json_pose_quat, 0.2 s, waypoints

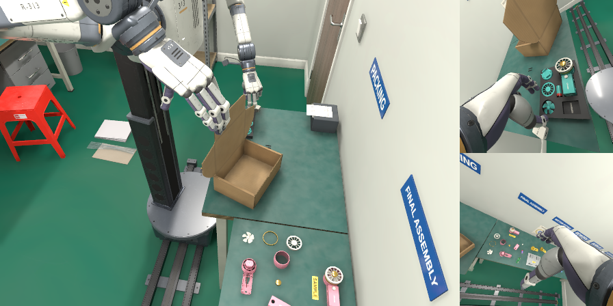R 379 -472 607, 0 0 -100, 100 0 0, 96, tips 15 -12 123, 21 106 124, 4 106 125, -13 107 122, -28 104 102. L 269 234 90, -1 -1 -100, -61 79 0, 61, tips 15 -9 124, 24 -84 126, 6 -85 125, -10 -40 66, -21 -39 60. Base. Camera 594 -854 965, -24 64 -73, 93 36 1
{"right": {"position": [0.379, -0.472, 0.607], "rotation": [0.000, -0.707, -0.707, 0.000], "gripper": 0.096, "thumb": [0.015, -0.012, 0.123], "index": [0.021, 0.106, 0.124], "middle": [0.004, 0.106, 0.125], "ring": [-0.013, 0.107, 0.122], "little": [-0.028, 0.104, 0.102]}, "left": {"position": [0.269, 0.234, 0.090], "rotation": [0.005, 0.322, -0.947, 0.003], "gripper": 0.061, "thumb": [0.015, -0.009, 0.124], "index": [0.024, -0.084, 0.126], "middle": [0.006, -0.085, 0.125], "ring": [-0.010, -0.040, 0.066], "little": [-0.021, -0.039, 0.060]}, "base": [0.000, 0.000, 0.000]}

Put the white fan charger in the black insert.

{"left": {"position": [0.275, 0.249, 0.087], "rotation": [0.000, 0.399, -0.917, 0.003], "little": [-0.021, -0.040, 0.060]}}
